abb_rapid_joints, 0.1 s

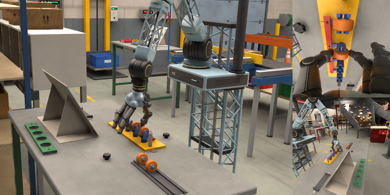R joints -32 37 -7 121 -4 24 29, 549 213 70, 1 -11 -99, 100 2 0, 41, tips 0 -33 175, 30 97 176, 0 31 178, -30 96 176. Torso joints 607. Base. Camera 1297 1668 645, -47 -85 -26, -88 47 3
MoveAbsJ [-32.2,37.4,-6.8,121.4,-4.1,23.9,29.2], vmax, fine, tool0;
g_MoveTo 41.1;
Set_thumb [0.0,-33.4,175.4];
Set_index [30.3,96.7,175.9];
Set_middle [0.0,31.1,177.9];
Set_ring [-30.3,95.9,175.7];
Set_torso [607.0];
Set_base [0.0,0.0,0.0];

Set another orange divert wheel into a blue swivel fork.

MoveAbsJ [-32.3,36.8,-6.8,121.4,-4.1,24.5,29.2], vmax, fine, tool0;
g_MoveTo 40.0;
Set_thumb [0.0,-33.9,175.4];
Set_index [30.3,96.8,176.1];
Set_middle [0.0,29.8,177.4];
Set_ring [-30.3,96.2,175.9];
